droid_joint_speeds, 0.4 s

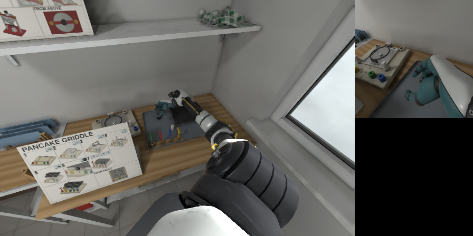R joints 20 44 71 83 -56 5, 544 -434 970, 18 69 -70, 97 -25 1, 21, tips 15 22 124, 15 72 125, 7 44 74, -10 40 66, -22 39 59. Torso joints 452. Base. Head -49 46. Camera 45 -67 1556, 46 -52 -72, -75 -66 0

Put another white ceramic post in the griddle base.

[-0.53, 0.57, -0.02, 0.89, 0.07, -0.54, 0.78, 0.000, 0.000, 0.000, 0.000, 0.000, 0.000, 0.000, 0.000, 0.000, 0.000, 0.000, 0.000, 0.000, 0.000, 0.000, 0.000, 0.000, 0.000, 0.000, 0.00, 0.00]
